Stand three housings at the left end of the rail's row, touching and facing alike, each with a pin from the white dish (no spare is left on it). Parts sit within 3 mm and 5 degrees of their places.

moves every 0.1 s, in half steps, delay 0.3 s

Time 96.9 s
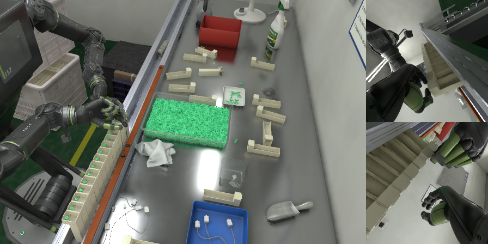C544 R459670412586499448552500586009t514535624i523558625m507558625r490540566l479539560e390647345 L450689443588519457542507590005t517467606i518440608m507455570r490460564l479462557e405682559

L498466501l500499501
R497496499503498509500 L504452505504500505500
R495494498509496525500e493464486 L511448513509498514500m500501501
R492490496516494539500 L521450522514496527500
R492490494520492550500 L528454532520494539500m500501501
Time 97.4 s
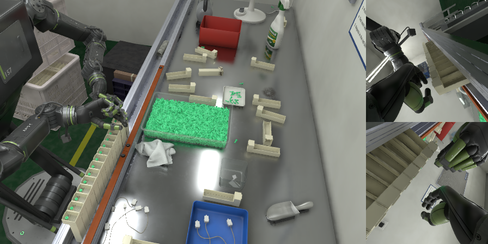C544 R459670412586499448552500586009t514535624i523558625m507558625r490540566l479539560e390647345 L450686443588519457542507590005t517467606i518440608m507455572r490460566l479461559e406680560

R490488495521490554500e472424476 L535458539525492546500m500500501e539428508
R489488493522490556500e472416480 L534462541524492549500e541382509
R491490493522490556500e472422487 L530468542522494550500e539364509
R494490494521492554500e478436493 L538470554522490551500
R496488495521492552500 L531478551517492549500
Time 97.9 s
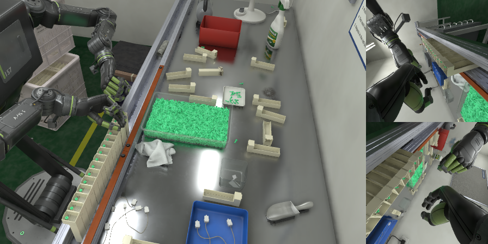C544 R458669411580543458543506590009t514535624i523558625m507558625r490540566l479539560e385632340 L458674451578553468536503593004t517467606i518440608m507456574r490460566l479461559e420659563

R496492495520492550500 L526490548512492547500
R496492495519494548500e501486502 L525496553512492547500
R496494495519492548500e512514504 L526498555512492547500
R496496495521490552500 L526498556512492547500
R497494492522490556500 L530500560513492548500
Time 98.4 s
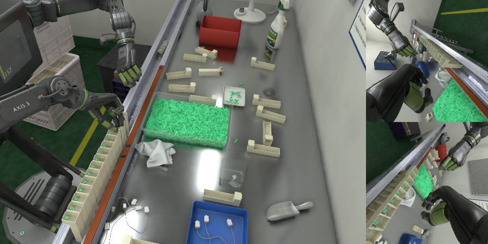C544 R456668410552582476532508595009t514535624i523558625m507558625r490540566l479539560e380615338 L466671465549586485528501596004t517467606i518440608m507456574r490460566l479461559e425636565

R496494495521490554500 L526502556510492547500
R495496498517492541500 L520500544509492537500
R496496499511496526500 L512500528506496523500
R496496499505498513500 L502498512503498509500
hold
